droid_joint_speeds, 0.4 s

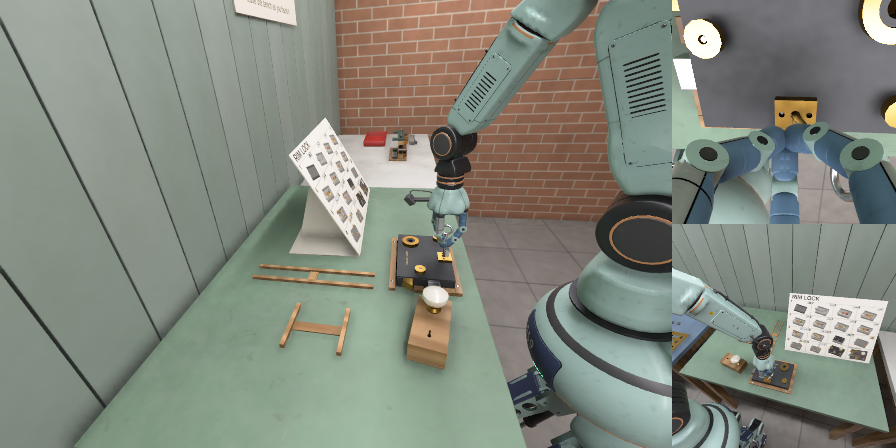R joints 37 9 134 10 35 73, 244 -188 93, -4 5 -100, -48 -88 -3, 0, tips 0 -7 147, 7 4 147, -6 4 147. Torso joints 274. Base. Camera 355 498 524, 21 -85 -49, -98 -21 -6

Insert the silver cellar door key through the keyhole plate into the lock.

[-0.03, 0.15, 0.00, -0.01, -0.11, 0.03, 1.00, 0.000, -0.003, 0.001, 0.000, 0.000, 0.000, 0.000, 0.000, 0.000, 0.000, 0.000, 0.000, 0.000]
